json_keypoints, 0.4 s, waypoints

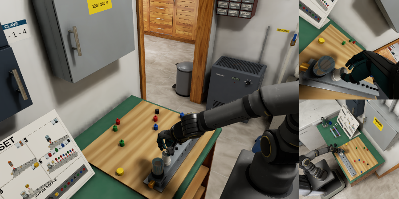R 402 122 946, 0 0 -100, 94 -35 0, 22, tips 13 22 104, 17 57 105, 3 57 105. Base. Camera 113 639 1579, 47 -68 -57, -83 -55 -2
{"arm": {"points": [401.6, 122.8, 1065.8, 381.9, 129.9, 945.8, 421.6, 114.9, 945.9], "thumb": [12.9, 21.6, 104.2], "index": [17.4, 56.7, 105.1], "middle": [3.4, 56.6, 105.0]}, "base": [0.0, 0.0, 0.000]}

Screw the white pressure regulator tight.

{"arm": {"points": [399.6, 122.3, 1062.4, 378.8, 117.7, 942.4, 420.4, 126.1, 942.4], "thumb": [12.9, 21.7, 104.2], "index": [17.4, 57.5, 105.1], "middle": [3.5, 57.2, 105.0]}, "base": [0.1, -0.1, 0.000]}
